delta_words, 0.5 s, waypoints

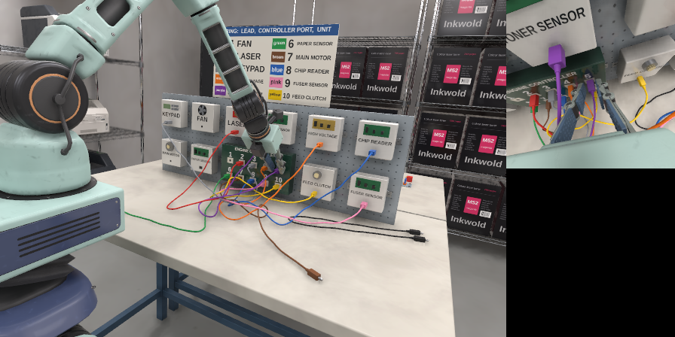R 89 242 1002, 35 69 63, 87 0 -49, 25. Base. Camera 369, 2 24 97, 100 -7 0

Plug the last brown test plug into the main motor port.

R left 84 up 47 near 154 tipnear 13 cw 25 tipleft 12 B500500500
